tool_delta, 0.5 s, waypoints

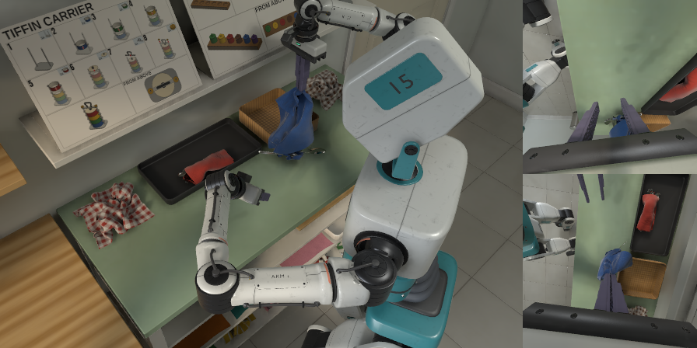R 125 843 1135, 0 100 0, -65 1 76, 2. L -7 1059 888, 36 77 53, -86 4 52, 51. Base. Camera 1942, 0 74 67, 100 0 0

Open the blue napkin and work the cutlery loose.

R500500500500500500498 L492501510500497501500 B500500500
